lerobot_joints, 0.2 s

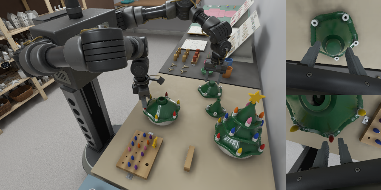R joints 106 2 -108 118 -67 6 -14, 391 -28 927, 0 0 -100, 63 -77 0, 21. L joints 102 27 -126 68 -65 21 -137, 631 340 898, 0 0 -100, -100 -2 0, 56. Torso joints 720. Base. Camera 723 -514 1460, -44 64 -63, 86 51 -8
{"right_j1.pos": 105.7, "right_j2.pos": 2.0, "right_j3.pos": -108.0, "right_j4.pos": 118.5, "right_j5.pos": -67.2, "right_j6.pos": 5.6, "right_j7.pos": -14.3, "right_grip.pos": 20, "left_j1.pos": 102.2, "left_j2.pos": 27.4, "left_j3.pos": -126.2, "left_j4.pos": 68.4, "left_j5.pos": -65.3, "left_j6.pos": 21.0, "left_j7.pos": -136.7, "left_grip.pos": 51, "t1.pos": 719.8, "forward.pos": 0.0, "left.pos": 0.0, "turn_left.pos": 0.0}

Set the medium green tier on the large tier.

{"right_j1.pos": 108.5, "right_j2.pos": 8.2, "right_j3.pos": -107.5, "right_j4.pos": 122.1, "right_j5.pos": -67.7, "right_j6.pos": 7.8, "right_j7.pos": -22.2, "right_grip.pos": 19, "left_j1.pos": 101.2, "left_j2.pos": 27.2, "left_j3.pos": -126.1, "left_j4.pos": 68.1, "left_j5.pos": -64.6, "left_j6.pos": 20.3, "left_j7.pos": -136.4, "left_grip.pos": 51, "t1.pos": 719.8, "forward.pos": 0.1, "left.pos": 0.0, "turn_left.pos": 0.0}
